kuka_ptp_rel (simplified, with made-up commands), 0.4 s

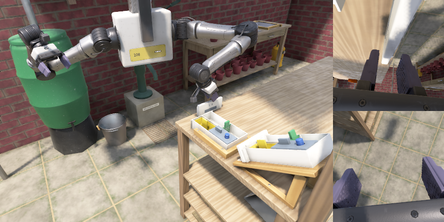R joints -34 61 76 134 -70 95 -17, 273 -447 307, 49 42 -76, 68 -73 4, 94. L joints 93 39 -113 117 -97 100 1, 419 235 88, -10 49 -87, -98 -20 1, 30. Torso joints 287. Base. Camera 1256 -259 624, -81 24 -54, 32 95 -6

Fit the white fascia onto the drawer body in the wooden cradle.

L: PTP_REL {A1 -1.03, A2 -0.30, A3 -0.45, A4 -0.56, A5 -1.04, A6 -0.68, A7 0.12}
